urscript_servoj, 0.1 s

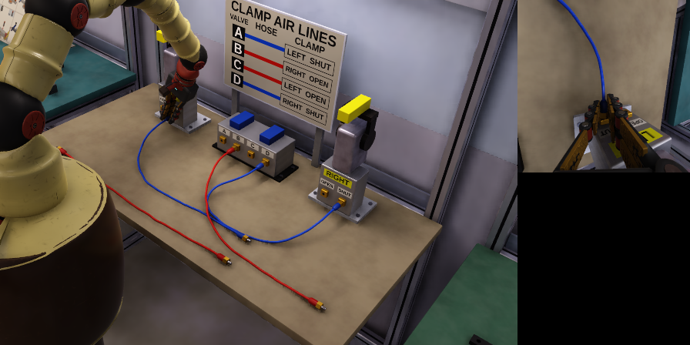R joints -15 49 32 61 39 39 -19, 699 290 926, -1 41 -91, -4 91 41, 14. Torso joints 408. Base. Camera -374 -883 1901, 64 47 -60, 63 -78 5
servoj([-0.2551, 0.8492, 0.5608, 1.0604, 0.6879, 0.6787, -0.3303])
rq_move(227)
set_torso([0.408])
set_base([0.000, 0.000, 0.0000])

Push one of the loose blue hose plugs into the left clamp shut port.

servoj([-0.2533, 0.8520, 0.5579, 1.0596, 0.6848, 0.6827, -0.3205])
rq_move(255)
set_base([0.000, 0.000, 0.0001])
